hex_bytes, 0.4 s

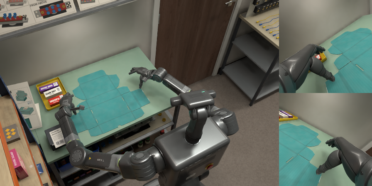R -3 1413 1230, -41 91 6, -56 -30 77, 96, tips 15 -12 123, 21 106 124, 4 106 125, -13 107 122, -28 104 102. L -385 1425 1034, 10 92 38, 27 34 -90, 96, tips 15 12 123, 21 -106 124, 4 -106 125, -13 -107 122, -28 -104 102. Base. Camera 2360, 1 78 62, 100 -2 0

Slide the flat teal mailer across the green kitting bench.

8D58658287C677C723000800800800800800800800800800800800800800800800800800800800800800000800800800800800800800800800800800800800800800800800800
